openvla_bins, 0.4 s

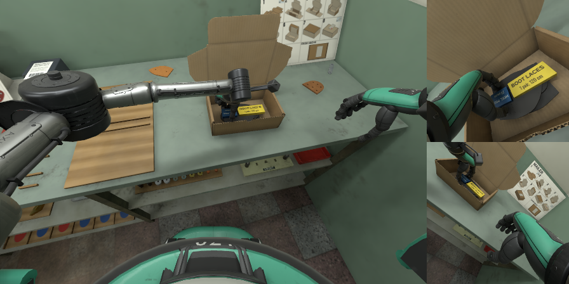R 359 -41 420, 0 55 83, -30 -80 53, 60, tips 15 9 124, 21 85 126, 4 84 125, -13 85 122, -27 87 109. L 60 -116 607, 0 54 84, 16 83 -53, 50, tips 15 -14 125, 24 -79 125, 6 -79 125, -10 -41 63, -22 -39 57. Base. Head 0 50. Camera 478, 0 -55 -83

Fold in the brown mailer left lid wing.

128 128 128 128 128 128 160 128 128 128 128 128 128 128 128 128 128 128 128 128 128 128 128 124 122 128 128 128 131 128 128 128 128 128 128 128 128 128 128 128 128 128 128 128 128 128 128 128 128
